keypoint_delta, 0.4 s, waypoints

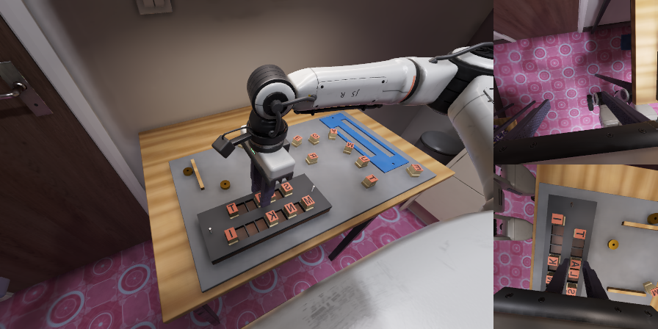R 34 397 272, 0 100 0, -41 0 91, 35. L -418 324 34, 0 100 0, 90 0 43, 128. Base. Head -25 47. Camera 464, 0 73 68, 100 0 0

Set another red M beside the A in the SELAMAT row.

R478485609477500490524500509 L500500500 B500500500 E501500
